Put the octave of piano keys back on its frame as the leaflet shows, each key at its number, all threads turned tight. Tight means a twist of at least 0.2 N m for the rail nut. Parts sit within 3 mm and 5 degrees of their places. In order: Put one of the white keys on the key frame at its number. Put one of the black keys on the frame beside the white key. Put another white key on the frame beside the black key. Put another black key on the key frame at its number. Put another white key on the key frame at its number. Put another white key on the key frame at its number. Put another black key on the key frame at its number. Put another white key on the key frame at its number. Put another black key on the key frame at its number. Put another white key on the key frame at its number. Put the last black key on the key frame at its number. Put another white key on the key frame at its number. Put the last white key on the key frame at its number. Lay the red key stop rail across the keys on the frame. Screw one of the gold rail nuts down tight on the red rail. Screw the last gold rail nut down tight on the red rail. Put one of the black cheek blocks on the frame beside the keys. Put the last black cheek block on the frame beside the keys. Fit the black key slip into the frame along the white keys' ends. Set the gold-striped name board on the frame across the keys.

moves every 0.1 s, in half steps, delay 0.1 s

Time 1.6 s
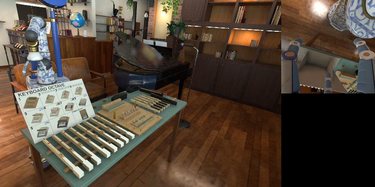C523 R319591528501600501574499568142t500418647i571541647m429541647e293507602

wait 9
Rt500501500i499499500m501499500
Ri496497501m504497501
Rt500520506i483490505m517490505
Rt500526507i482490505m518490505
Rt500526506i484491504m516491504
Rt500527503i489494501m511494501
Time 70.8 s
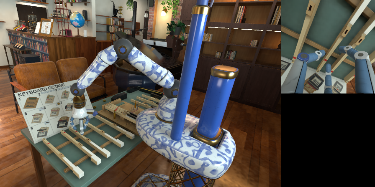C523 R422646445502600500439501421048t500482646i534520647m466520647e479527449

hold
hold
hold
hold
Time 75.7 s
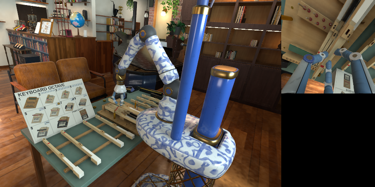C523 R472635519501600500439500421023t500492647i522514646m479514646e509509484

R522516531
R510508513
hold
hold
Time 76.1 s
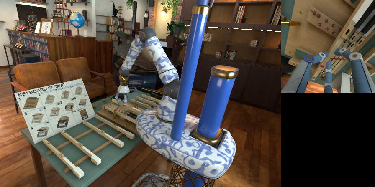C523 R476638525501600501439501421023t500492647i522514646m479514646e510511489

hold
hold
R498506500500500498500
R496516500500500496500
R496522500500500496500
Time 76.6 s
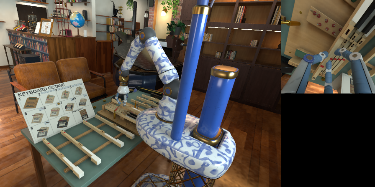C523 R475639525501600501439502421023t500492647i522514646m479514646e509512489

R498524500
R502522498503500504500
R502518496507500509500
R502508496
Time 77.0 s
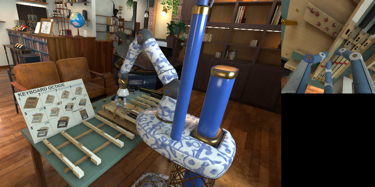C523 R475644525501600503439503421023t500492647i522514646m479514646e506514491

hold
R500500500
hold
Rt500490500i510506500m490506500
Rt500491498
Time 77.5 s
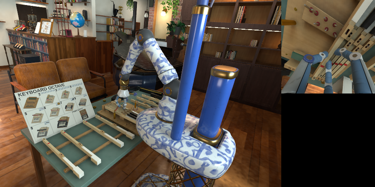C523 R475645525499600504439503421023t500492647i522514646m479514646e506514491

Rt500491498i509505499m491505499
Rt500492500i510506500m489506500
Rt500497501i505502500m495502500
Rt500500502m497500501
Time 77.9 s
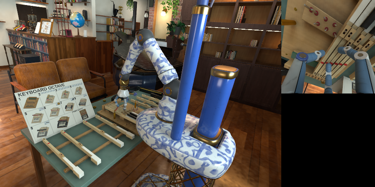C523 R475645525499600504439503421049t500481645i533520646m467521646e506514491

Rt500502501i500499501
hold
Rt500501500
Ri499499500
hold
Ri499498499
Ri499499500
R500498500
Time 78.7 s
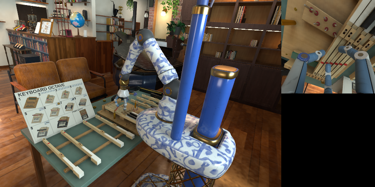C523 R475645525499600504439503421048t500483647i534519646m466520647e506514491

R502486500i500501500
R505474505
R521462523
R541458547i501500500
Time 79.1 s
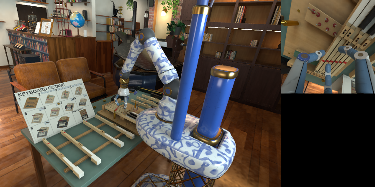C523 R476641526499600504439503421048t500483647i533520646m466520647e508513490

R560468568498500500500
R571482579496500500500
R576492584
R578498584498500498500
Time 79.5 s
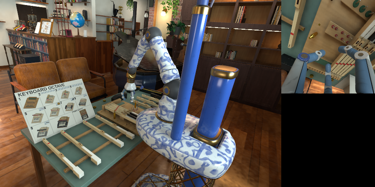C523 R489635540499600502439501421048t500483647i534519646m466520647e518510495

R575518580498500498500
R569538577498500500500
R564546570498500500500e519546555
R557542561
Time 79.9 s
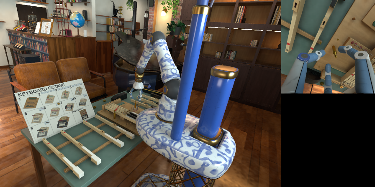C523 R504640556499600500439500421048t500483647i534519646m466520647e526516506

R541532543500500498500
R525520527
R510508513
R503502504
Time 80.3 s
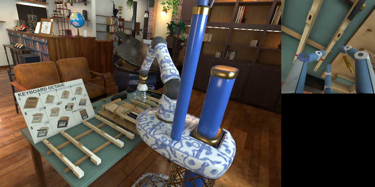C523 R512646565500600499439499421048t500483647i534519646m466520647e529523514

hold
hold
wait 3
R498500498
hold
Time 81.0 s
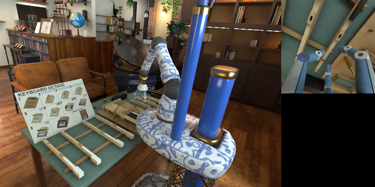C523 R512646565500600500439500421048t500483647i534519646m466520647e529524514

hold
hold
R500506500
R502516500
R502526500
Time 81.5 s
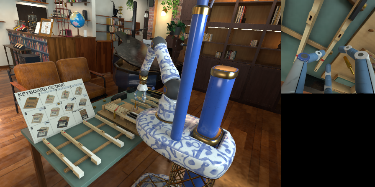C523 R512647565500600500439500421048t500483647i534519646m466520647e529524514

R502530498
R500528498
R500520500
R500510500
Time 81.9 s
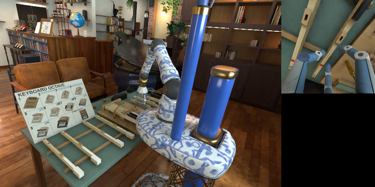C523 R512653565500600500439500421048t500483647i534519646m466520647e528527516

hold
hold
hold
Rt500511499i491495500m508495500
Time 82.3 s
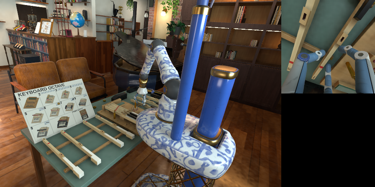C523 R512654565500600500439500421048t500483647i534519646m466520647e528528517

Ri490494500m511494500
Ri490494500m510494500
Rt500505499i494497500
R500500500t500506498i493495499m506496499
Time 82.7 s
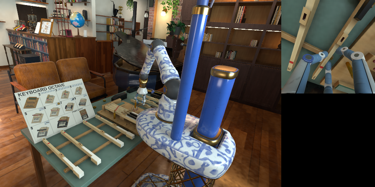C523 R512654565500600500439500421029t500491646i525515647m475515647e528528517

Rt500509497i492494499m507494499
Rt500510496i491492498m508493498
Rt500512495i493492498m507491498
Rt500513493i496491497m505490496
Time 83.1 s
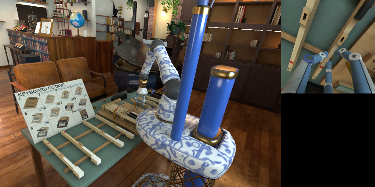C523 R512654565500600500439500421023t500492647i520514647m479515647e528528517

Rt500513492i499490496m503490496
hold
hold
R500488500
R500474498
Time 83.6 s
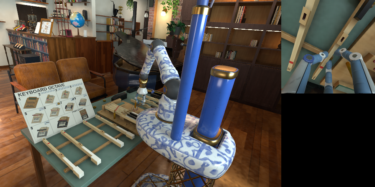C523 R512654565500600500439500421022t500492646i521514646m479514646e528528517

R495454493
R487436488
R471426472
R457428456
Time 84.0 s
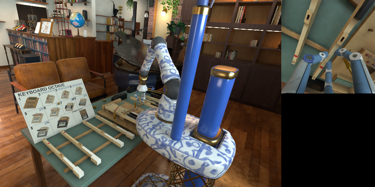C523 R511645563500600500439500421022t500492646i521514646m479514646e529522513

R447440443
R439456436
R434478431
R430500429
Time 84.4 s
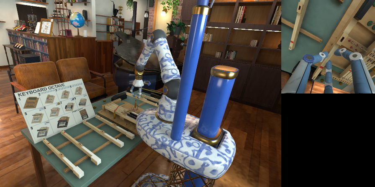C523 R500633552500600500439500421022t500492646i521514646m479514646e525512501

R430514429
R432520429
R438520434
R447518443
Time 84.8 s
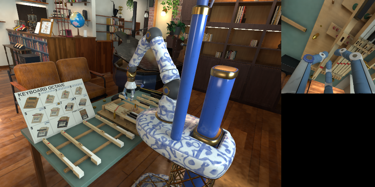C523 R486635537501600500439500421022t500492646i521514646m479514646e518511495

R463512459
R477508475
R489504489
hold
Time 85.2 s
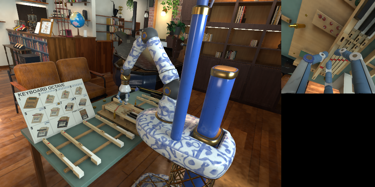C523 R478638528501600500439501421022t500492646i521514646m479514646e512512492

hold
hold
hold
R498506502504502499500
R498514502506502497500
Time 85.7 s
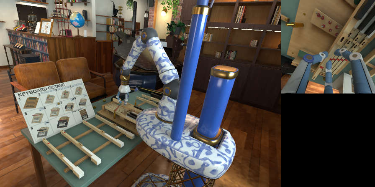C523 R477638528500600500439500421022t500492646i521514646m479514646e512512492

R498522500504500497500
R500526500
R502524498503500504500
R502518498507500509500
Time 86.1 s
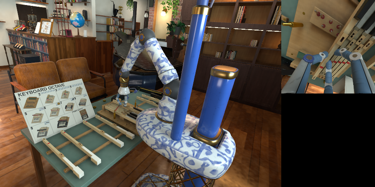C523 R477642528502600503439504421022t500492646i521514646m479514646e508514492

R502508498
hold
hold
hold
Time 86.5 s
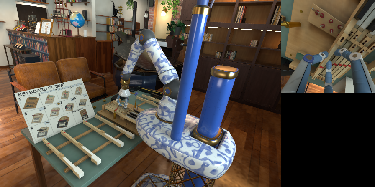C523 R477645528499600506438504421022t500492646i521514646m479514646e508514493

Rt500490499i510506500m490506500
Rt500491498i508505498m491505499
Rt500491498m491505499
Rt500492500i511506500m490506500
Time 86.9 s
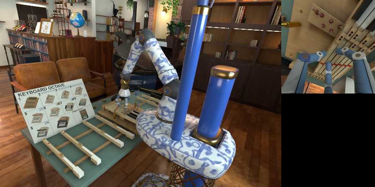C523 R477645528499600506438504421037t500485645i527517645m472518645e508514492

Rt500497502i507503502m494503501
Rt500500502i505501502m496501501
hold
Rm500499501
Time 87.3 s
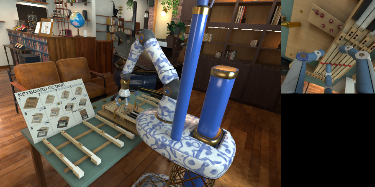C523 R477645528499600506438504421050t500481646i535521646m466521646e508514492

Rt500501500
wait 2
R500486498
R497472494m500499500e505482478
R483460474
